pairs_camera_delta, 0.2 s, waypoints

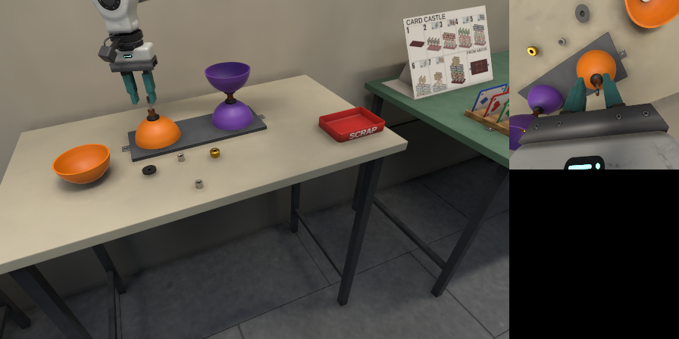R -274 -179 767, 5 79 61, -100 5 1, 32. Base. Camera 461, -5 -79 -61

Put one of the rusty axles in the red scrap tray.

position x=-2 y=-13 z=+25 rotation rx=+0.2 ry=-0.1 rz=-0.1 | base forward=+0 left=+0 turn_left=+0.0
